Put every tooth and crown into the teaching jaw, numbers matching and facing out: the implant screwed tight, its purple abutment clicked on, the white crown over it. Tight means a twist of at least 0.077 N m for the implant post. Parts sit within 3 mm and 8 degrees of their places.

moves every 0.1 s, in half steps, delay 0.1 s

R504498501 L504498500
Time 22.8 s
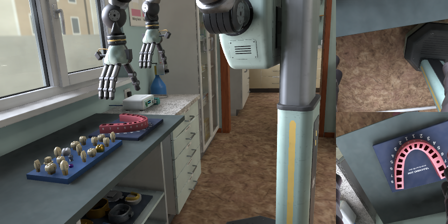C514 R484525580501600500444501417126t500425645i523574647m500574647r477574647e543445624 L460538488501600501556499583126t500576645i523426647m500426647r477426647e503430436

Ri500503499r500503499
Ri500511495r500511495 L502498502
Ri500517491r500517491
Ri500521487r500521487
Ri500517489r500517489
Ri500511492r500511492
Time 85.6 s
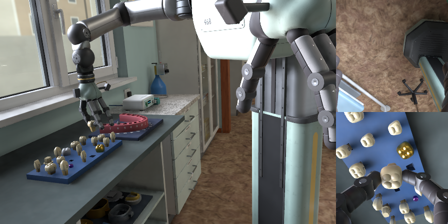C514 R425568510500600500575500434022t500479644i523582643m500519646r477584643e456471569 L533523333500600501457499590126t500576645i523426647m500426647r477426647e600416344

R497500601500562500500
R496498599500562500500
R497498601500562500500
R497500601500558500500
R496500599500552500500
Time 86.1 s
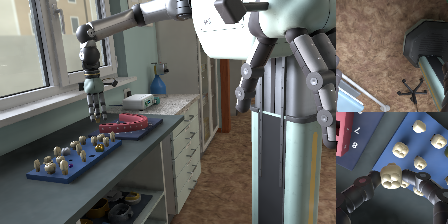C514 R423568538500600499526499403022t500479644i523579645m500519646r477583643e473472584 L533523333500600501457499590126t500576645i523426647m500426647r477426647e600416344

R496498593500548500500
R498500579500536500500
R498502563502524500500
R500500546502516500500
R500500528500510500500
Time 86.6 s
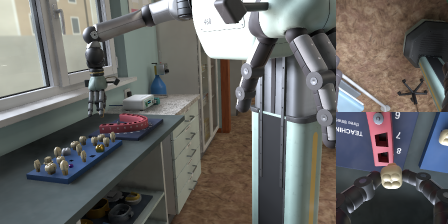C514 R422569559500600499491499400022t500479644i523579645m500519646r477583643e483472591 L533523334500600501457499590126t500576645i523426647m500426647r477426647e600416344

R501500512
R502498504
hold
hold
R502506500
R502514498502498502500
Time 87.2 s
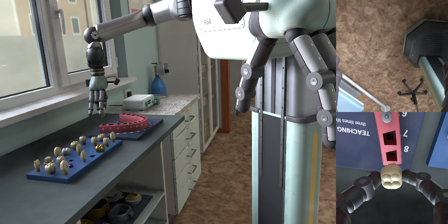C514 R422569562500600499488499401022t500479644i523579645m500519646r477583643e484472591 L533523333500600501457499590126t500576645i523426647m500426647r477426647e599416344

R504524498
R504530500
R502534502
R502536500
R502532500
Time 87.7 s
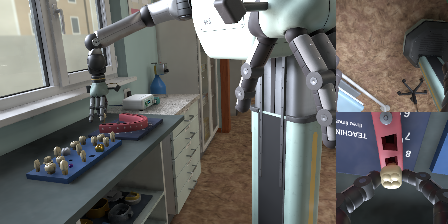C514 R422577562500600500489500401022t500479644i523579645m500519646r477583643e482473590 L533523333500600501457499590126t500576645i523426647m500426647r477426647e599416344

R502528500
R502520500
R504514500
R504506500
R502500500
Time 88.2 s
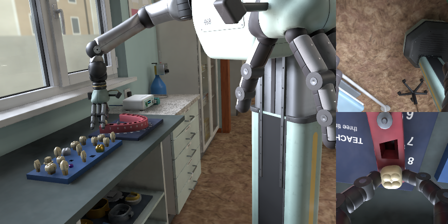C514 R422584562500600500489500401022t500479644i523579645m500519646r477583643e480474589 L533523333500600501457499590126t500576645i523426647m500426647r477426647e600416344

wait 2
Rt500504499m500494498r500503498
Rt500499500m500499500r500501500
R502496500m500501500
Rt500499500
Rt500499500m500501500
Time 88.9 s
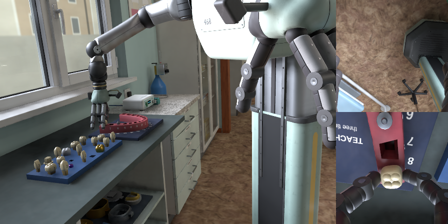C514 R422584562500600500489500401025t500477645i523579645m500520646r477583643e480474589 L533523333500600501457499590126t500576645i523426647m500426647r477426647e599416344

Rt500499500i500502499m500501500
R502496500t500495500i500504498m500505500r500503498
R502490500t500496500m500504500
R502478500500498500500t500497500i500510494r500508495
R501466496i500514492m500502500r500511492
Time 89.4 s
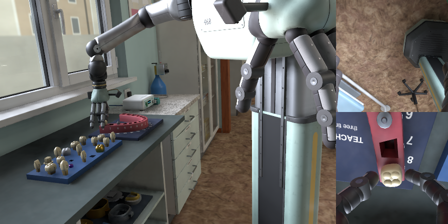C514 R422582562500600500489500401033t500474645i523582643m500524646r477586642e480474589 L533523333500600501457499590126t500576645i523426647m500426647r477426647e600416344

R497462474500492500500i500513491r500510493
R492464449502482500500i500512491r500505496
R486472419502472500500i500507494r500504497
R482484402500464500500i500509493r500505496e443496465
R480492388500454500500r500506495e430492452
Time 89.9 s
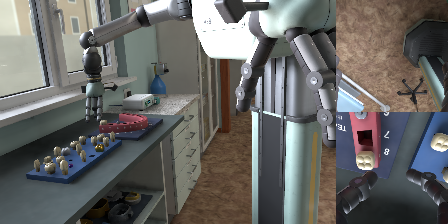C514 R419574549500600500506500400035t500473645i523598634m500526647r477597634e477473587 L533523334500600501457499590126t500576645i523426647m500426647r477426647e599416344

R479498384500448500500i500503497
R479498382500444500500r500503497
R479498380500440500500
R479498382500438500500
R479498382500440500500r500503497
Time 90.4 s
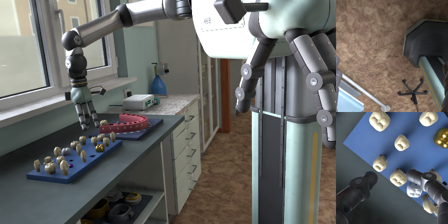C514 R413574517500600500554500416035t500473645i523602630m500526647r477600632e458472571 L533523333500600501457499590126t500576645i523426647m500426647r477426647e599416344

R479498380500442500500r500503497e440494405
R480500386500446500500e447494402
R480502392498452500500e456496405
R482506403498462500500r500503498
R486512419500472502500
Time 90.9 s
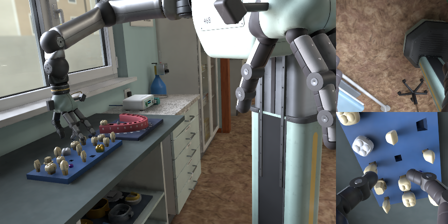C514 R407574486500600500588500452035t500473645i523602630m500526647r477599632e443472546 L533523333500600501457499590126t500576645i523426647m500426647r477426647e600416344

R490514437500480502500r500504496
R493516461500486500500r500502498
R497516478498492500500
R501512492
hold
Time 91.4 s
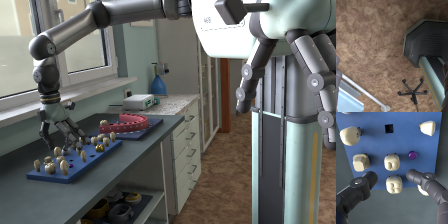C514 R405579473500600500594500466035t500473645i523602630m500526647r477602629e439474531 L533523333500600501457499590126t500576645i523426647m500426647r477426647e600416344

hold
R500498502
Rt500501500m500498500
R502506502t500502500m500496499r500499501
R502514502t500505499i500496503m500491498r500496504
R502522502t500500501i500501500m500499500r500501500
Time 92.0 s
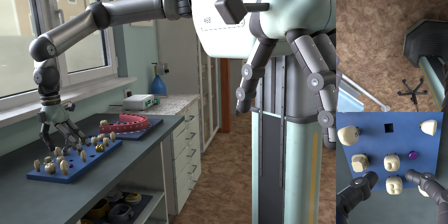C514 R405580473500600500594500466032t500474645i523602630m500523646r477602629e439475531 L533523333500600501457499590126t500576645i523426647m500426647r477426647e600416344

R500526502t500500501m500502501r500501499
R500530502
R502528502
R502520502r500503498
R502514502
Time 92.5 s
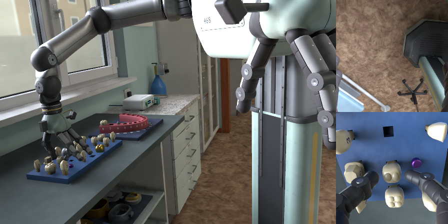C514 R405587473500600500594500466031t500474645i523603629m500524647r477600631e439479529 L533523333500600501457499590126t500576645i523426647m500426647r477426647e600416344

R502508502r500502498
hold
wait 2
Rt500505499m500496500
Rt500506499m500495500
Rt500506500m500495500
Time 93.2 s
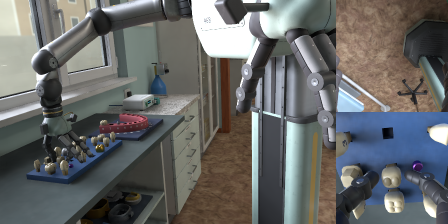C514 R405589473500600500594500466030t500475645i523603629m500523647r477603629e439480529 L533523333500600501457499590126t500576645i523426647m500426647r477426647e600416344

Rt500501500m500499500
Rt500504499i500498502m500494498r500498502
Rt500507497i500494505m500489496r500494505
Rt500509497m500487495r500494505
Ri500494505r500494505
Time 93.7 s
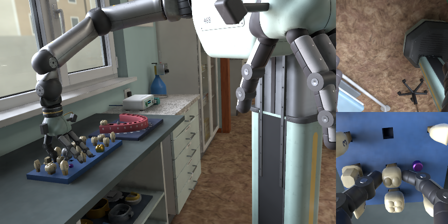C514 R405589473500600500594500466020t500480645i523601631m500518646r477601630e439480529 L533523333500600501457499590126t500576645i523426647m500426647r477426647e600416344

R500490502i500494505r500494505
R500478502i500494505r500494505
R502460502i500493505r500493505
R504444501
R508428513500504500500
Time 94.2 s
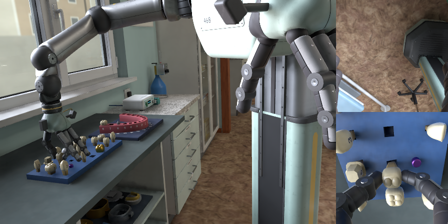C514 R405585474500600500594500466019t500481644i523592638m500518646r477592638e439478530 L533523333500600501457499590126t500576645i523426647m500426647r477426647e600416344

R517420536500514500500i500497502r500497502e508458547
R531432567500526500500i500497502r500496502e519464572 Le496504499
R544456593500534498500
R552480610500542498500
R555494614500546498500i500500499r500497502
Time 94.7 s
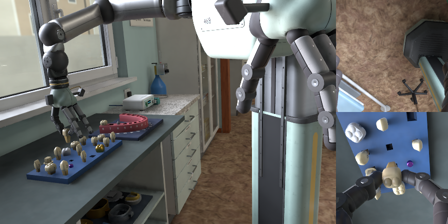C514 R411568486500600500587500450019t500481644i523586642m500518646r477585642e443469547 L533523333500600501457499590126t500576645i523426647m500426647r477426647e600416344

R555498614500548498500i500501499r500496502
R554500612500550498500i500499500
R554500612500550500500i500496502r500499500
R554498612500550500500r500498501
R554498612500550498500i500495502r500498501
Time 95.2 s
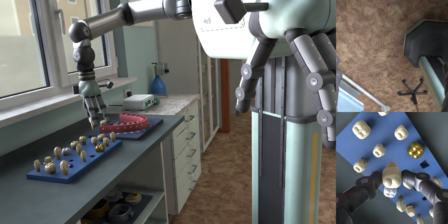C514 R425567517500600499556499417019t500481644i523585642m500518646r477581644e463471576 L533523333500600501457499590126t500576645i523426647m500426647r477426647e600416344

R554500612500548498500
R552500608500542500500i500496502
R549500603500536500500e601508548
R543500587500528500500e583506536
R537500572500522498500e568494526
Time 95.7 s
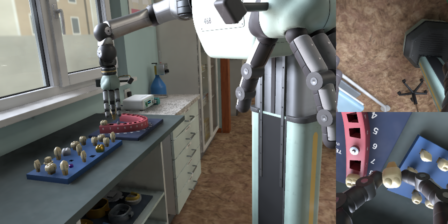C514 R439567546500600499517499401019t500481644i523579645m500518646r477579645e490472594 L533523334500600501457499590126t500576645i523426647m500426647r477426647e599416344

R529500555502514498500e544488515
R519502538502508500500e532486510
R511502523
R505500511500502500500
hold
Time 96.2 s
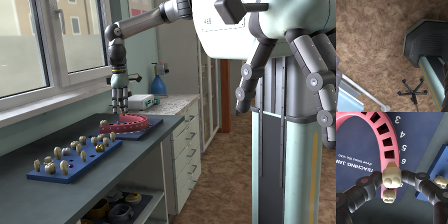C514 R446568560500600499505499400019t500481644i523578645m500518646r477579645e503470598 L533523333500600501457499590126t500576645i523426647m500426647r477426647e599416344

R502498500
hold
R502502500
R502510500502500502500
R504520500
R504530500502502500500
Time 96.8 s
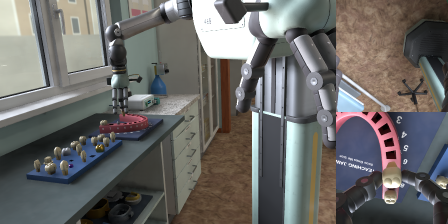C514 R445569560500600499504499400019t500481644i523578645m500518646r477579645e503470598 L533523333500600501457499590126t500576645i523426647m500426647r477426647e599416344

R502536500
R502538500
R502536502
R502534502
R502528500
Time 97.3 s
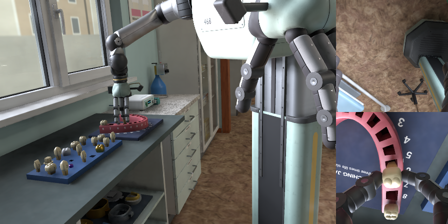C514 R446579560500600500503500400019t500481644i523578645m500518646r477579645e498471597 L533523333500600501457499590126t500576645i523426647m500426647r477426647e599416344

R502520500
R502512500
hold
hold
hold
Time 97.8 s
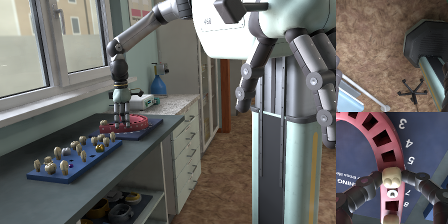C514 R446584560500600500503500400019t500481644i523578645m500517646r477579645e496471596 L533523333500600501457499590126t500576645i523426647m500426647r477426647e599416344

R502498500t500506498m500492498r500499500
R502496500t500502499m500497499
Rt500499500m500501500r500501500
Rr500501500
Rt500499500
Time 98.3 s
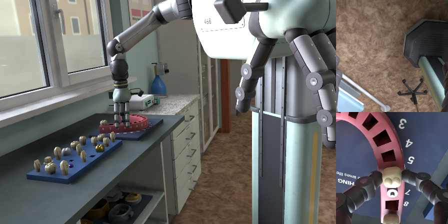C514 R446584560500600500503500400022t500480644i523578645m500519646r477580645e496471596 L533523333500600501457499590126t500576645i523426647m500426647r477426647e599416344

Rt500499500m500501500
R502496500t500497500m500503500
R502490500t500495500m500504500
R502478500t500497500m500502500
R502466500t500497500i500511494m500502500r500510494
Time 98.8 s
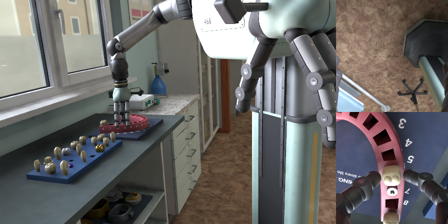C514 R446582560500600500503500400028t500476645i523578645m500522646r477580645e497471597 L533523333500600501457499590126t500576645i523426647m500426647r477426647e599416344

R502464500i500516490r500513492
R502470502i500517489m500502500r500514492
R502484500i500513491r500513491
R502494500i500508494r500511492
Ri500506495
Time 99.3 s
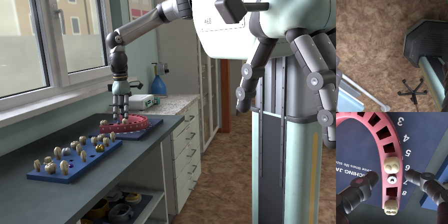C514 R446575560500600500503500400032t500474645i523597634m500524646r477597634e500470598 L533523333500600501457499590126t500576645i523426647m500426647r477426647e599416344

Ri500505496r500504496
Rt500499500
Rt500492503m500507503r500503497
Rt500477505m500523504r500502498
Rt500461503m500538503
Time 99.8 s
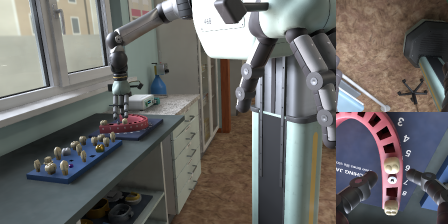C514 R446576560500600500503500400040t500470646i523603629m500528648r477599632e500470598 L533523333500600501457499590126t500576645i523426647m500426647r477426647e599416344

Rt500461499m500541498
Rt500468495m500529496
Rr500503498
hold
Rr500504496
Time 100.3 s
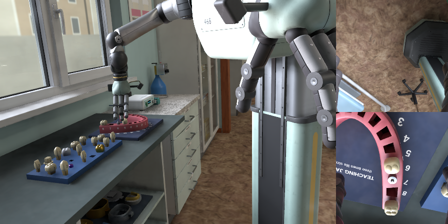C514 R446576560500600500503500400126t500427646i523603629m500573647r477599632e500470598 L533523333500600501457499590126t500576645i523426647m500426647r477426647e599416344

R500498498t500500499m500499499r500503497
R499492490500498500500t500504500m500495500
R496488480t500508500m500492500
R487488463500494500500t500510500m500490500
R481490442500492500500t500511499m500490499
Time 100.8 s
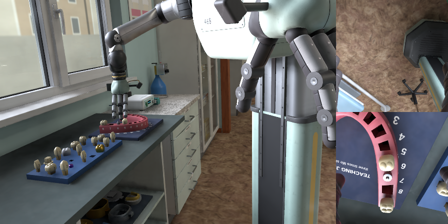C514 R445574557500600500504500400118t500431645i523603629m500567647r477602629e498470597 L533523333500600501457499590126t500576645i523426647m500426647r477426647e599416344

R474492423500488500500t500509499m500490499
R468496407498482500500t500507500m500490500
R463498394498476500500t500506500m500490500
R459498384498474500500t500506500m500489500
R461498384498472500500t500507500m500488496e399504430
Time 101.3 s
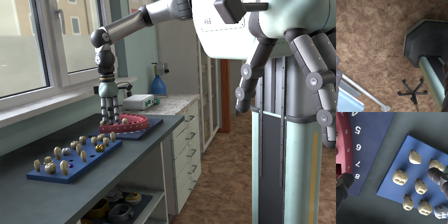C514 R436573534500600499521499402091t500443645i523603629m500551647r477602629e480473589 L533523333500600501457499590126t500576645i523426647m500426647r477426647e599416344

R461498384498470500500t500508500m500488491e405502421
R457496384498470500500t500509500m500489488
R462500386498470500500t500509498m500490488
R459498382498470500500t500509494m500490492
R462500386498474500500t500509491m500490496
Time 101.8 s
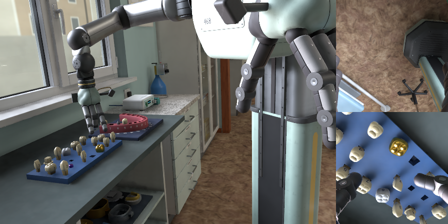C514 R425573502501600498547498412060t500454644i523603629m500532633r477602629e455475567 L533523333500600501457499590126t500576645i523426647m500426647r477426647e600416344

R462502388498476500500t500509489m500491499
R468506401500480500500t500509488e456502403
R471512417500484500500t500509492m500495500e467502413
R478516438498490500500t500508496m500496500
R487520461498494500500t500507499
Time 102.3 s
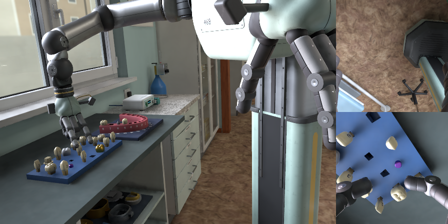C514 R415575475502600498563497422035t500469629i523603629m500521631r477602629e441476541 L533523333500600501457499590126t500576645i523426647m500426647r477426647e600416344

R494518481498496502500t500506500
R497510494t500507501
Rt500505500
R502500502500500500500t500504500
Rt500500499i500499501m500497499r500499501
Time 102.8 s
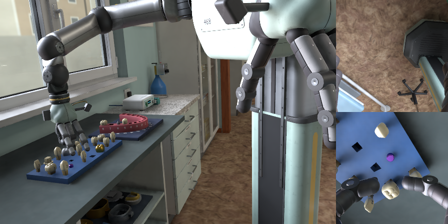C514 R414579471502600497564497424024t500477629i523603629m500519631r477602629e440478535 L533523333500600501457499590126t500576645i523426647m500426647r477426647e600416344

R502500502t500501500i500500501m500500499r500501500
R502506502t500501500m500501500
R502514502t500502500
R500526502
R500534502i500501499
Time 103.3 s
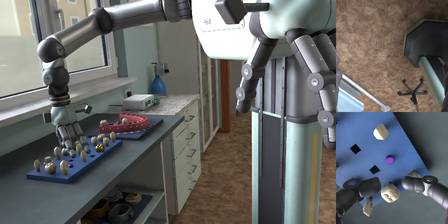C514 R414581471502600497565497424023t500479629i523601630m500519630r477602630e440479534 L533523333500600501457499590126t500576645i523426647m500426647r477426647e600416344

R500540504
R502544502500500500500
R502538502
R502532502i500502498
R500522502
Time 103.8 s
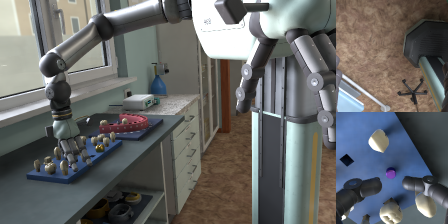C514 R414592471502600498565497424022t500479629i523601631m500519631r477601630e440485532 L533523333500600501457499590126t500576645i523426647m500426647r477426647e600416344

R500516502
hold
R502502502
hold
R502498502
hold
R502500500
R502504500
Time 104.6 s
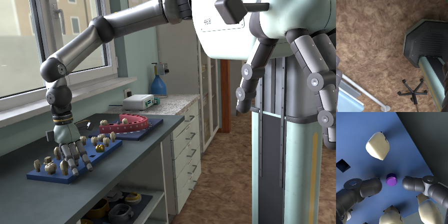C514 R414595471502600497565497424022t500479629i523601631m500519631r477601630e440487531 L533523333500600501457499590126t500576645i523426647m500426647r477426647e600416344

R502508500
R502510502
R502508502
R502498502
hold
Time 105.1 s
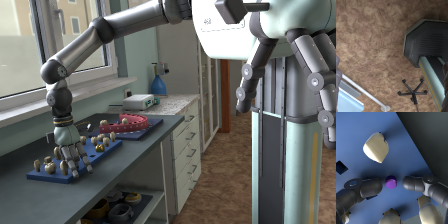C514 R414597471502600498565497424022t500480628i523601631m500519630r477601630e440488530 L533523333500600501457499590126t500576645i523426647m500426647r477426647e600416344

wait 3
Rt500499501
Rt500502500i500502498m500498500
Rt500504500m500495500
Rt500505500
Ri500502498m500495500
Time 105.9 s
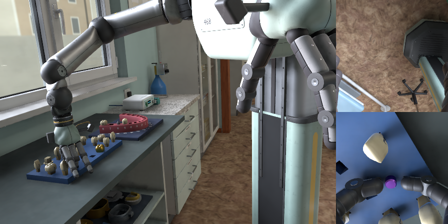C514 R414597471502600498565497424017t500482629i523601631m500517631r477601630e440488531 L533523333500600501457499590126t500576645i523426647m500426647r477426647e600416344

Rt500503500m500495500
Rt500503500
Rt500498500m500499500
Rt500500499i500502498m500497498r500500499
Rt500502498i500499501m500494496r500497502
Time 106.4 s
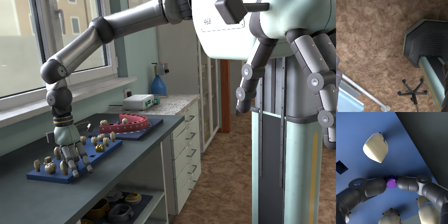C514 R414597471502600498565497424011t500484629i523600632m500513631r477601630e440488531 L533523333500600501457499590126t500576645i523426647m500426647r477426647e600416344

Rt500504497i500495504m500493495r500494505
R500494502t500504498i500493505m500494497r500494505
R502484502t500505498i500493505m500494498r500495503
R502468502i500493505r500496502
R502450502i500493504m500493497r500497502
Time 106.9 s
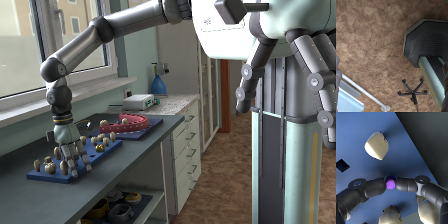C514 R414595471502600498565497424009t500485628i523592637m500511630r477591639e440487531 L533523333500600501457499590126t500576645i523426647m500426647r477426647e600416344

R503434510500502500500t500505498i500493504r500493504
R510424531500504500500
R515428559500506500500i500494503m500492496r500495503
R525450588500508500500r500496502
R532470609502510500500i500495502r500496502
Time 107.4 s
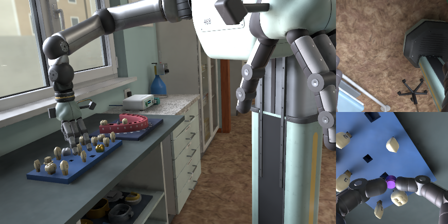C514 R416577479501600497562497422008t500485628i523583643m500511630r477584643e442479541 L533523333500600501457499590126t500576645i523426647m500426647r477426647e600416344

R533486619502512500500i500496502r500497501
R533496617500514498500e554486592
R533500619500514498500r500498501
R532500615500512500500
R535500619502514500500
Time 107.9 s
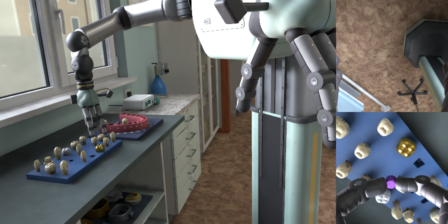C514 R425575511501600498552497415008t500485628i523578645m500511630r477580644e456475568 L533523333500600501457499590126t500576645i523426647m500426647r477426647e600416344

R533500617502514500500
R533500617502512500500
R532498615502510500500
R532498609502510500500
R528500597500508500500
